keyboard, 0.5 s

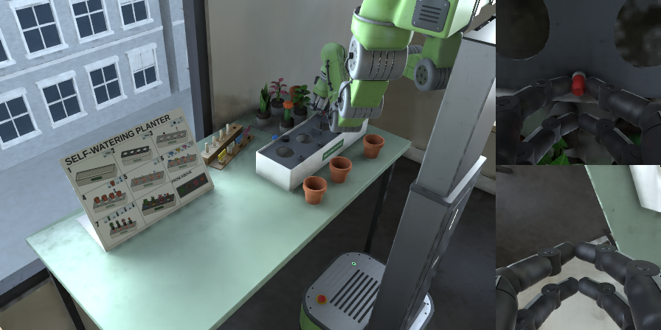R 483 746 1623, 0 100 0, -92 0 -40, 0, tips 19 -9 145, 18 4 146, -18 6 146, -18 -7 146. L 285 832 1438, -8 98 15, -67 6 -74, 7, tips 18 11 146, 18 -12 146, -18 -5 145, -18 6 145. Base. Camera 1744, 0 61 79, 100 0 0

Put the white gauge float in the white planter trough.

L> d1 l2 x7 thumb 0 6 3 index 1 -9 4 middle 0 -7 4 ring 0 8 4
